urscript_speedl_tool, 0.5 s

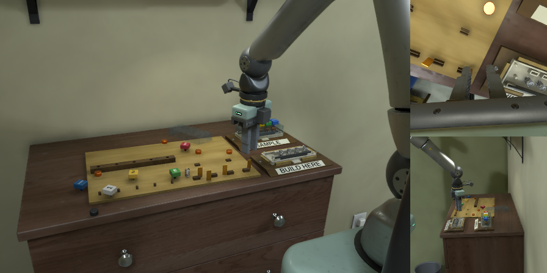R 123 371 831, 0 100 0, 67 0 74, 23. Base. Camera 433, 1 38 92, 100 -2 0

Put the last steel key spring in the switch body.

speedl(in_tool([0.122, -0.238, 0.001, 0.00, 0.00, -1.20]), a=5)
rq_move(202)
set_base([0.000, 0.000, 0.000])
